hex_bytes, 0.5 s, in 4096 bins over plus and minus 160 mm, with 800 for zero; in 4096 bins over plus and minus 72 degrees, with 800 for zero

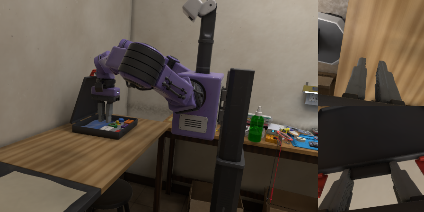R -324 104 1298, -70 69 17, -23 0 -97, 60. L -189 244 853, 0 100 0, -97 0 24, 19. Base. Camera 1226, 2 21 98, 100 -7 0

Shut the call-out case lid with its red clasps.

D537FA6D98028B08016E4800800800800800800CC9800800800
